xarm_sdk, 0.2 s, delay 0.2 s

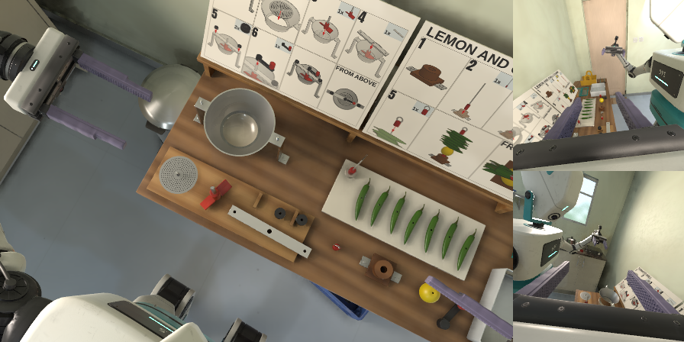R 330 -268 1265, 9 99 -7, 98 -8 16, 128. L 391 226 1237, 10 -97 -22, -99 -11 3, 75. Base. Camera 283 -59 1915, 19 11 -97, 51 -86 0
right.set_servo_cartesian([330.0, -267.8, 1265.0, 114.1, -80.1, 150.9])
right.set_gripper_position(850)
left.set_servo_cartesian([391.4, 226.3, 1236.7, 170.8, -77.3, -74.6])
left.set_gripper_position(501)
base.move(0.0, 0.0, 0.0)

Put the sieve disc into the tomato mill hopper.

right.set_servo_cartesian([330.0, -267.9, 1265.0, 114.0, -80.1, 150.9])
left.set_servo_cartesian([425.0, 227.3, 1150.5, 162.7, -63.1, -53.7])
left.set_gripper_position(185)
base.move(-0.1, 0.0, 0.0)
